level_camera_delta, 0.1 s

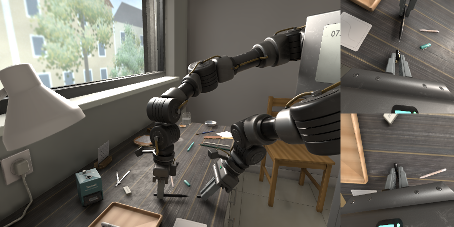R -35 441 614, -9 100 1, 8 0 100, 9. L 112 439 604, -61 79 5, 9 0 100, 12. Camera 461, 0 26 97, 100 1 0

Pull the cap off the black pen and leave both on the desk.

R499505500500500500491 L504506500500500500488
